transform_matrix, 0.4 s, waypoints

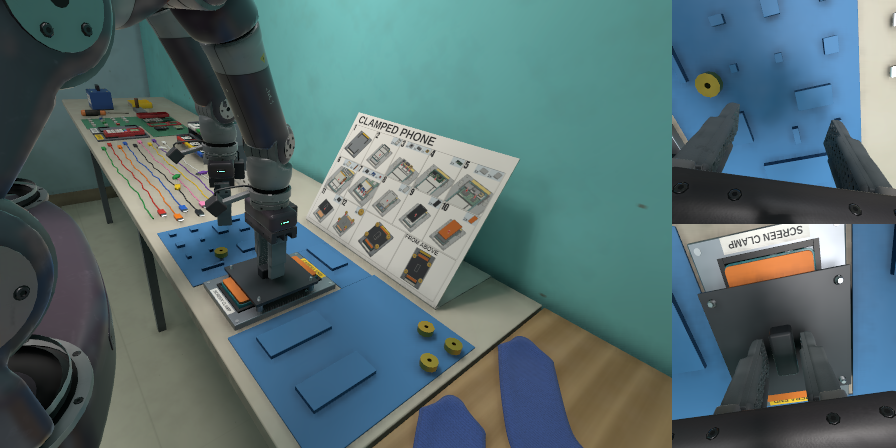R 407 44 49, 0 0 -100, 1 100 0, 32. L 418 264 65, 0 0 -100, 41 91 0, 82. Base. Camera 137 -439 421, 58 67 -46, 78 -62 8
right matrix: -1.000 0.005 -0.001 0.407 0.005 1.000 -0.004 0.044 0.001 -0.004 -1.000 0.049; gripper: 0.032
left matrix: -0.914 0.405 0.001 0.418 0.405 0.914 -0.004 0.264 -0.003 -0.004 -1.000 0.065; gripper: 0.082
base: 0.000 0.000 0.000

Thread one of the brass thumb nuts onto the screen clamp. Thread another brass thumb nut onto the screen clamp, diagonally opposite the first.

right matrix: -0.993 -0.122 0.000 0.431 -0.122 0.993 -0.004 0.007 0.001 -0.004 -1.000 0.087; gripper: 0.036
left matrix: -0.999 -0.041 0.000 0.405 -0.041 0.999 0.003 0.241 -0.001 0.003 -1.000 0.073; gripper: 0.030
